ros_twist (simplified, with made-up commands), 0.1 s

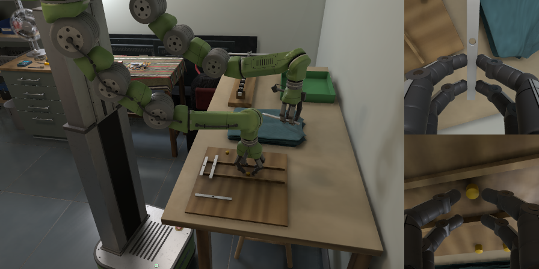R 541 65 33, -1 19 -98, -100 -2 1, 23, tips 18 -20 147, 18 20 147, -18 19 147, -18 -19 146. L 650 264 163, 0 0 -100, 25 97 0, 6, tips 18 11 146, 18 -11 147, -18 -11 146, -18 11 146. Base. Camera 776 -887 827, -35 76 -54, 92 39 -4

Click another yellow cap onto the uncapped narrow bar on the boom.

right_twist: {linear: {x: -0.002, y: 0.003, z: -0.011}, angular: {x: 0.00, y: 0.00, z: 0.00}}
right_gripper: {position: 0.024}
right_thumb: {thumb_x: 0.000, thumb_y: 0.000, thumb_z: 0.000}
right_index: {index_x: 0.000, index_y: 0.000, index_z: 0.000}
right_middle: {middle_x: 0.000, middle_y: 0.000, middle_z: 0.000}
right_ring: {ring_x: 0.000, ring_y: 0.000, ring_z: 0.000}
left_twist: {linear: {x: 0.000, y: 0.000, z: 0.000}, angular: {x: 0.00, y: 0.00, z: 0.00}}
left_gripper: {position: 0.000}
left_thumb: {thumb_x: 0.000, thumb_y: 0.000, thumb_z: 0.000}
left_index: {index_x: 0.000, index_y: 0.000, index_z: 0.000}
left_middle: {middle_x: 0.000, middle_y: 0.000, middle_z: 0.000}
left_ring: {ring_x: 0.000, ring_y: 0.000, ring_z: 0.000}
cmd_vel: {linear: {x: 0.000, y: 0.000}, angular: {z: 0.00}}
